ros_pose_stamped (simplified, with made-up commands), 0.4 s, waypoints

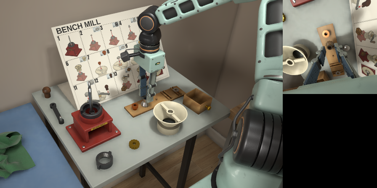R 507 -82 59, -1 0 -100, 100 0 -1, 32. Base. Camera -117 405 679, 63 -47 -62, -57 -82 5
pose: {position: {x: 0.5071, y: -0.0816, z: 0.0587}, orientation: {x: -0.707, y: -0.707, z: 0.002, w: 0.002}}
gripper: {position: 0.0321}
base: {forward: 0.0000, left: 0.0000, turn_left: 0.000}

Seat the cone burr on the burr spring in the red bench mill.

pose: {position: {x: 0.5074, y: -0.0806, z: 0.0497}, orientation: {x: -0.707, y: -0.707, z: 0.001, w: 0.002}}
base: {forward: -0.0002, left: 0.0000, turn_left: 0.000}
